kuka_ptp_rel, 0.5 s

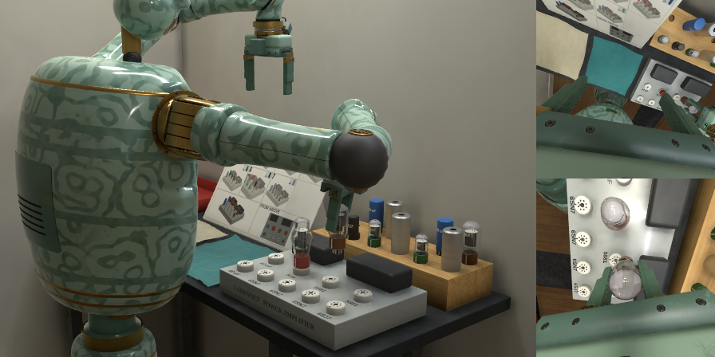R joints 82 76 -75 129 128 -104 -25, 359 -294 180, -5 17 -98, 94 34 1, 37. L joints 136 15 -99 85 164 -116 116, 443 34 414, 0 0 -100, 14 -99 0, 110. Torso joints 317. Base. Camera -636 -1342 624, 60 76 -24, 79 -62 0

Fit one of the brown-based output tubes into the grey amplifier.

R: PTP_REL {A1 -5.23, A2 4.35, A3 -1.40, A4 3.35, A5 -7.29, A6 6.89, A7 -3.30}
R: GRIP(29.4)
L: PTP_REL {A1 -0.05, A2 -0.01, A3 -0.01, A4 -0.08, A5 -0.01, A6 -0.02, A7 -0.05}
